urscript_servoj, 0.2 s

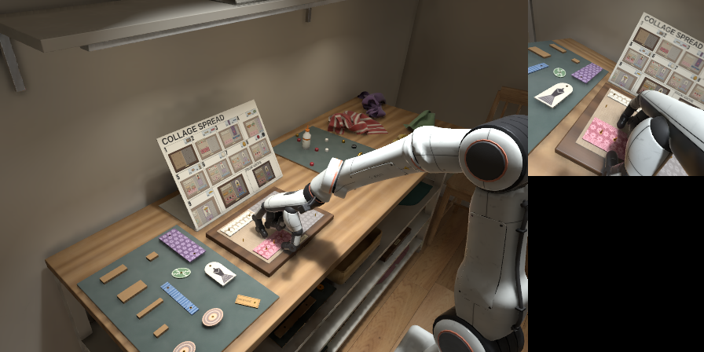R joints 18 6 125 46 29 -67, 587 -54 26, 0 19 -98, 100 2 0, 31, tips 22 31 158, 23 102 159, 9 63 92, -14 60 82, -31 58 74. Torso joints 379. Base. Camera 76 600 790, 54 -64 -54, -75 -66 3
servoj([0.3095, 0.1092, 2.1741, 0.8045, 0.5034, -1.1768])
rq_move(197)
set_thumb([0.022, 0.031, 0.158])
set_index([0.023, 0.102, 0.159])
set_middle([0.009, 0.063, 0.092])
set_ring([-0.014, 0.060, 0.082])
set_little([-0.031, 0.058, 0.074])
set_torso([0.379])
set_base([0.000, 0.000, 0.0000])

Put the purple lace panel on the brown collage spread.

servoj([0.2902, 0.0760, 2.1595, 0.7035, 0.5035, -1.0300])
rq_move(193)
set_thumb([0.021, 0.029, 0.161])
set_index([0.023, 0.103, 0.162])
set_middle([0.009, 0.063, 0.094])
set_ring([-0.014, 0.059, 0.083])
set_little([-0.031, 0.057, 0.076])
set_base([0.000, 0.000, -0.0001])
